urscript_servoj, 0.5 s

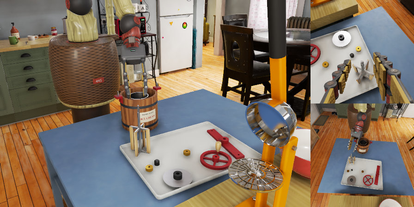R joints -5 5 63 82 -109 19 -46, 681 -26 1096, 59 -26 -77, -40 -91 0, 45. Torso joints 451. Base. Camera 1517 -452 1435, -79 48 -38, 53 85 -3
servoj([-0.0919, 0.0912, 1.1026, 1.4271, -1.9099, 0.3366, -0.8094])
rq_move(168)
set_torso([0.451])
set_base([0.000, 0.000, 0.0000])

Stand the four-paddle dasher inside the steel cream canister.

servoj([-0.0731, 0.1825, 1.1820, 1.2758, -1.9886, 0.3356, -0.7435])
